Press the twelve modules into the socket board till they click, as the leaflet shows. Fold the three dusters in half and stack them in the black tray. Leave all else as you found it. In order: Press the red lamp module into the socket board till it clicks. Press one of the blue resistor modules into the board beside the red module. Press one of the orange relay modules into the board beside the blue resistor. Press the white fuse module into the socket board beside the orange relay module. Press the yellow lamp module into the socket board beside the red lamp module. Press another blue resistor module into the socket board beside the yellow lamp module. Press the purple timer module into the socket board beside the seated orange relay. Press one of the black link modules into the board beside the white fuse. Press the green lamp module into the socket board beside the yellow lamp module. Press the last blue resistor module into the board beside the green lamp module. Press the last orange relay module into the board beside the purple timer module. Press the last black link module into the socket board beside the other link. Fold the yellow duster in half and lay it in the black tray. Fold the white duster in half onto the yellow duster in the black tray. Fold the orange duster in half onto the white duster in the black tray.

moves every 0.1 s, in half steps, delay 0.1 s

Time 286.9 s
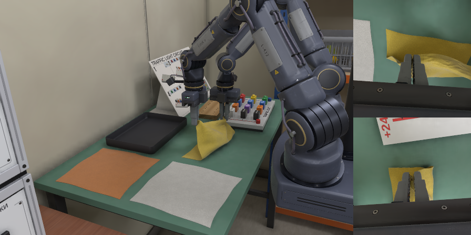C521 R548620553500600500590500456007e601502554 L517608518500600500544500590003e553504465

R490446501 L507446493
R488438503 L507438493
R486434503 L507434493
R483434504 L507434495
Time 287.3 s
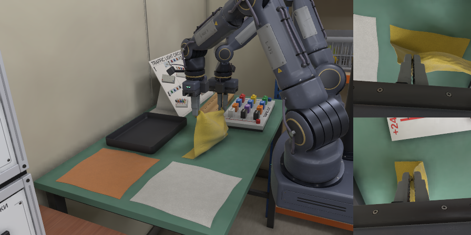C521 R546609554500600500590500456007e606500553 L518598516500600500544500590003e556500459

R479434508 L500432496
R475438510 L494434499
R471442513 L485436505
R466444515 L479440508
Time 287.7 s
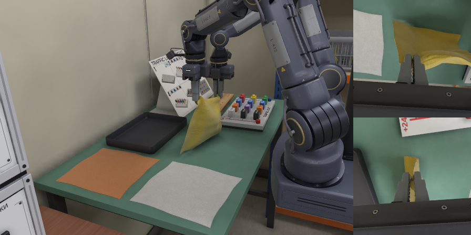C521 R541596555500600500590500456007e610498552 L518584516500600500544500590003e559498455

R462448516 L471444511
R458450518 L464446514
R456458520 L460454518
R452462521e463518510 L456460522
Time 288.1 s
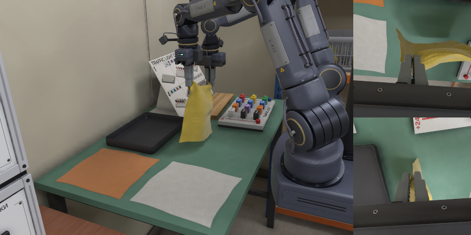C521 R533585559500600500590500456007e607499552 L512572519500600500544500590003e557499456

R447476525 L451474523
R445486529 L447486525
R449498523 L449500523
R460504518 L458506518
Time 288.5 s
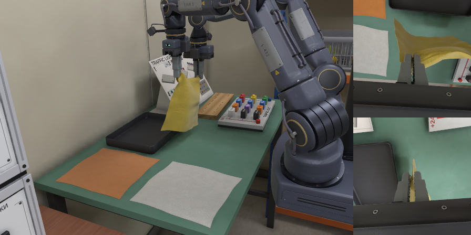C521 R521579565500600500590500456007e596504554 L500566524501600500544500590003e549506465

R471506513 L471506513
R479506510 L481504508
R489502505 L492502503
hold
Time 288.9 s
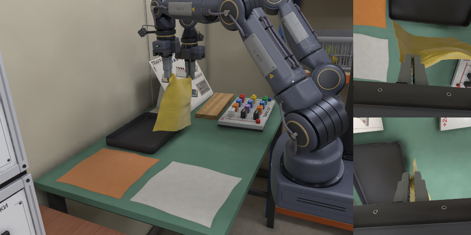C521 R515581568500600500590500456007e591508554 L494567527501600500544500590003e546510469

hold
hold
L500500498
hold
